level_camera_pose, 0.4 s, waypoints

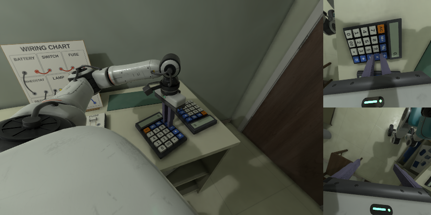R 444 110 -241, 0 100 0, -66 0 75, 128. L 29 395 367, 0 100 0, -60 0 80, 20. Base. Head 49 40. Camera 435, 0 64 77, 100 0 0
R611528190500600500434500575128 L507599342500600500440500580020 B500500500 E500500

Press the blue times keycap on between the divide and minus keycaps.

L507599342500600500440500580035
